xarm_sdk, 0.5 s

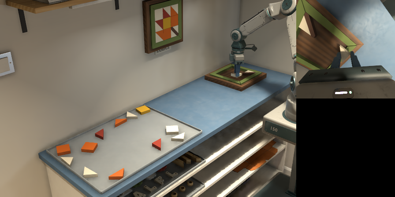R -144 -490 83, 0 1 -100, 70 71 0, 30. Base. Camera 1538 630 918, -60 -67 -44, -73 68 -5
arm.set_servo_cartesian([-144.4, -490.1, 83.2, 179.8, -0.4, 135.6])
arm.set_gripper_position(231)
base.move(0.0, 0.0, 0.0)

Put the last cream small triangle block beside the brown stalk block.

arm.set_servo_cartesian([-146.4, -490.0, 82.9, 179.7, -0.2, 135.6])
arm.set_gripper_position(200)
base.move(-105.3, -0.1, 0.2)
